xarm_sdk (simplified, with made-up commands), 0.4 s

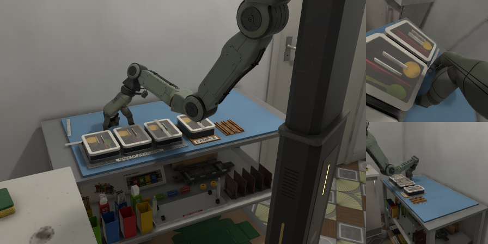R 666 59 855, -4 -8 -100, 46 88 -9, 57, tips 20 4 149, 19 107 150, 8 52 89, -13 49 79. Base. Camera -414 986 1599, 55 -70 -45, -78 -62 1
arm.set_servo_cartesian([666.1, 58.9, 854.6, -174.9, -0.1, 152.5])
arm.set_gripper_position(419)
arm.move_thumb(19.6, 4.0, 148.7)
arm.move_index(19.2, 107.5, 149.5)
arm.move_middle(8.3, 52.3, 88.9)
arm.move_ring(-13.4, 48.6, 79.2)
base.move(0.0, 0.0, 0.0)

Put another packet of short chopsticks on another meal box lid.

arm.set_servo_cartesian([674.4, 73.5, 862.6, -175.0, 0.0, 152.5])
arm.set_gripper_position(421)
arm.move_thumb(20.0, 3.9, 149.1)
arm.move_index(19.2, 107.9, 149.5)
arm.move_middle(8.3, 52.3, 89.1)
arm.move_ring(-13.9, 48.4, 79.0)
